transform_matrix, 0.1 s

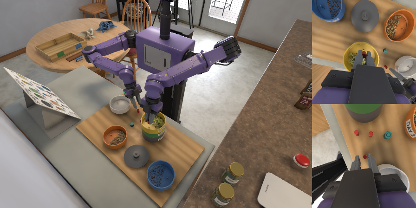R 380 35 73, 10 39 -92, 97 -26 0, 26. L 492 206 168, 21 0 -98, 0 -100 0, 14. Base. Camera 930 533 878, -57 -38 -73, -57 82 2
right matrix: 0.237 0.966 0.102 0.380 0.884 -0.258 0.390 0.035 0.403 -0.002 -0.915 0.073; gripper: 0.026
left matrix: 0.978 0.001 0.208 0.492 0.000 -1.000 0.004 0.206 0.208 -0.004 -0.978 0.168; gripper: 0.014
base: 0.000 0.000 0.000

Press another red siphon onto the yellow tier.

left matrix: 0.979 0.002 0.206 0.491 0.001 -1.000 0.004 0.206 0.206 -0.003 -0.979 0.165; gripper: 0.000
